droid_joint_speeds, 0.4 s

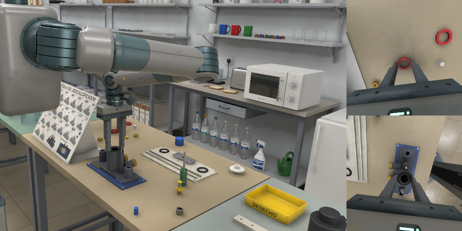R joints 85 17 -111 132 -110 77 29, 361 -33 115, 0 0 -100, -100 0 0, 50. L joints 82 48 -115 87 -95 59 -48, 615 372 17, 0 0 -100, 100 1 0, 46. Torso joints 858. Base. Camera -276 -1027 590, 66 70 -28, 74 -67 5

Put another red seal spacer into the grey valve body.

[0.03, 0.00, 0.03, 0.01, 0.05, 0.01, 0.00, 0.94, 0.00, 0.00, 0.00, 0.00, 0.00, 0.00, 0.00, 0.70, 0.000, 0.000, 0.000, 0.000]
